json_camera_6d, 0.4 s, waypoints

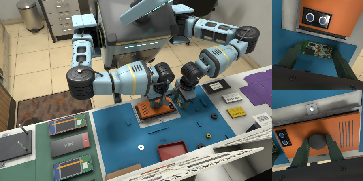R 97 66 895, -4 63 77, -94 25 -25, 36. L 223 57 949, -5 64 77, -33 -74 59, 69. Base. Camera 770, 4 -64 -77
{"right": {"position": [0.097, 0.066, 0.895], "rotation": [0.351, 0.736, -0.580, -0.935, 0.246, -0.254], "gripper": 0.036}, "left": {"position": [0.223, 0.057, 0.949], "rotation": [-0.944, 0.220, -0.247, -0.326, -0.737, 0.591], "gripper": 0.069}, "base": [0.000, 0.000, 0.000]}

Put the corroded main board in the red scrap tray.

{"right": {"position": [0.097, 0.075, 0.905], "rotation": [0.342, 0.738, -0.582, -0.939, 0.240, -0.248], "gripper": 0.000}, "left": {"position": [0.223, 0.058, 0.949], "rotation": [-0.944, 0.218, -0.247, -0.325, -0.738, 0.591], "gripper": 0.059}, "base": [0.000, 0.000, 0.000]}
